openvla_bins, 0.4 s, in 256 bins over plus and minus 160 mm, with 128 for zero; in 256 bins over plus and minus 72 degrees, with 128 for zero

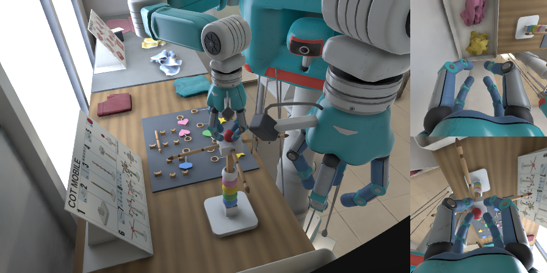R 50 -11 667, 6 78 62, -68 -42 60, 29, tips 0 -22 123, 21 0 123, 0 21 123, -22 0 123. L 147 63 354, 6 78 62, -80 -34 50, 30, tips 0 22 123, 22 0 123, 0 -22 123, -22 0 123. Base. Camera 771, -6 -78 -62

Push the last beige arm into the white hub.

85 85 185 131 166 158 58 128 128 128 128 128 128 128 128 128 128 128 128 128 128 128 128 128 128 61 128 128 128 128 128 128 128 128 128 128 128 128 128 128 128
